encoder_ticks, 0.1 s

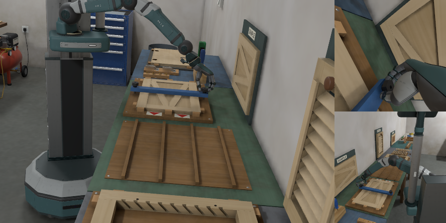R joints -60 67 63 9 -28, 431 647 54, 30 -4 -95, 13 99 0, 28, tips 16 24 124, 24 68 126, 6 67 125. Torso joints 692. Base. Camera 2093 -126 643, -88 31 -37, 30 95 8
1361,2807,2769,2156,1729,28,16,24,124,24,68,126,6,67,125,692,0,0,2048

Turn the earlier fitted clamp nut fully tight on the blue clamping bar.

1365,2812,2753,2177,1773,12,19,60,110,21,47,118,6,50,118,692,0,0,2048
